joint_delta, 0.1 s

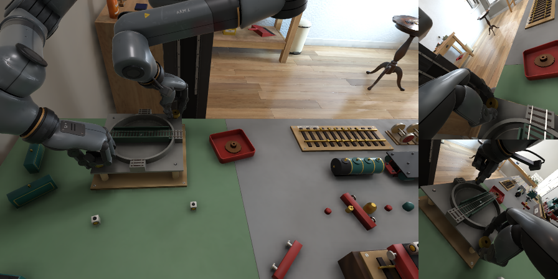R joints 28 48 -20 88 91 -91 -77, 538 -268 80, 1 0 -100, -18 98 0, 11, tips 17 28 124, 25 67 124, 6 44 75, -13 40 67. L joints 83 8 -88 84 109 -101 -133, 371 -86 81, -1 0 -100, 70 -71 -1, 9, tips 17 -28 124, 25 -62 125, 6 -45 64, -14 -42 57. Torso joints 687. Base. Camera 903 -113 510, -68 18 -71, 17 98 9

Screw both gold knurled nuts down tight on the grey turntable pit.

R505498497496501493495501t500498500i500497500m500500499r500500500 L501500498505493502495491t502484496i499514495m500500500r500500500 B500500500
